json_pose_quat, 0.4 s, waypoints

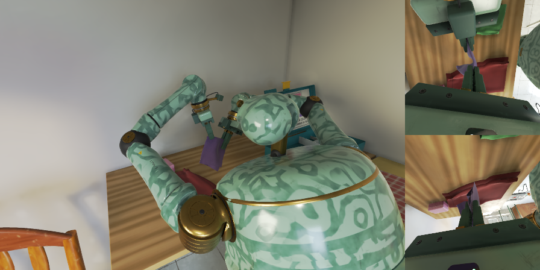R 533 -3 151, -13 55 -82, -97 -23 0, 5. L 522 52 218, -3 -24 -97, -98 18 -1, 3. Base. Camera -156 337 544, 86 -32 -40, -37 -92 -8
{"right": {"position": [0.533, -0.003, 0.151], "rotation": [0.184, -0.748, 0.593, 0.235], "gripper": 0.005}, "left": {"position": [0.522, 0.052, 0.218], "rotation": [0.091, 0.635, -0.763, 0.081], "gripper": 0.003}, "base": [0.000, 0.000, 0.000]}

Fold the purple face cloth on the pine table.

{"right": {"position": [0.545, -0.015, 0.153], "rotation": [0.166, -0.748, 0.614, 0.189], "gripper": 0.006}, "left": {"position": [0.533, 0.047, 0.215], "rotation": [0.086, 0.649, -0.750, 0.098], "gripper": 0.000}, "base": [0.000, 0.000, -0.001]}
